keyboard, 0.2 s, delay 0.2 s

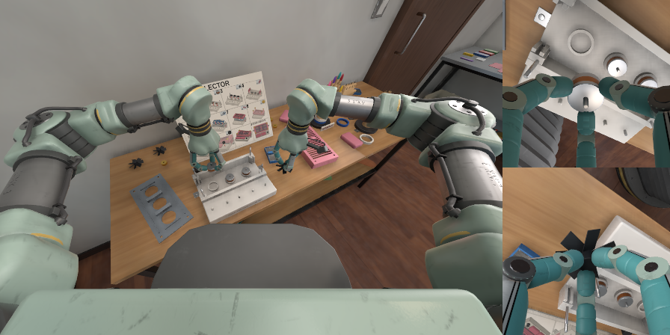R 123 461 378, -5 100 -3, -87 -6 -49, 11, tips 0 -12 144, 13 7 146, -13 7 146. L -134 443 357, 1 100 -1, 0 1 100, 28, tips 0 21 146, 19 -11 145, -20 -11 146. Base. Head 0 52. Camera 592, 0 79 61, 100 0 0

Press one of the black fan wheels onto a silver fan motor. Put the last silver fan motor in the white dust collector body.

R> d1 x11 thumb 0 -1 1 middle 1 1 -1 L> d1 x14 B -4 13 -0.5
